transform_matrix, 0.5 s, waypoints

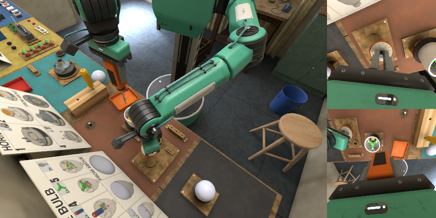R 686 1 306, 0 1 -100, -13 -99 -1, 42. L 788 158 103, 1 0 -100, -70 -72 -1, 11. Base. Camera 958 278 657, -52 -21 -83, -43 90 3
right matrix: 0.992 -0.128 -0.004 0.686 -0.128 -0.992 0.006 0.001 -0.005 -0.005 -1.000 0.306; gripper: 0.042
left matrix: 0.715 -0.699 0.012 0.788 -0.699 -0.715 -0.001 0.158 0.010 -0.008 -1.000 0.103; gripper: 0.011
base: 0.000 0.000 0.000

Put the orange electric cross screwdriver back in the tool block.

right matrix: 0.978 -0.208 -0.004 0.707 -0.208 -0.978 0.010 -0.161 -0.006 -0.009 -1.000 0.266; gripper: 0.032
left matrix: 0.701 -0.713 0.005 0.709 -0.713 -0.701 0.000 0.053 0.004 -0.004 -1.000 0.200; gripper: 0.000
